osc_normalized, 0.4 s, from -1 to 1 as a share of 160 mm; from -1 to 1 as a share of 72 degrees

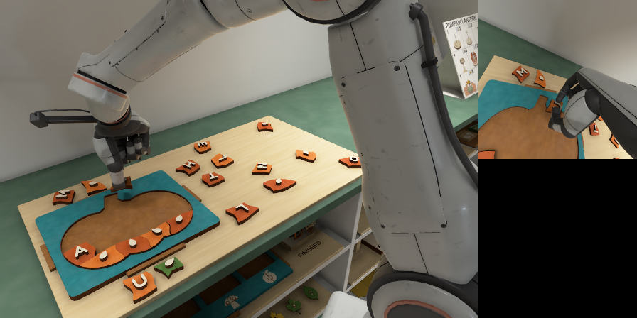R 676 -108 874, -4 4 -100, 70 -71 -6, 5, tips 25 48 155, 26 84 157, 9 64 89, -15 60 79, -31 59 72. Base. Camera 110 336 1313, 43 -75 -50, -87 -49 -3

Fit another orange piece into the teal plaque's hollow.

[-0.183, 0.327, 0.010, -0.066, -0.046, -0.406, 1.00, 0.000, 0.000, 0.000, 0.000, 0.000, 0.000, 0.000, 0.000, 0.000, 0.000, 0.000, 0.000, 0.000, 0.000, 0.000, 0.000, 0.000, 0.000]
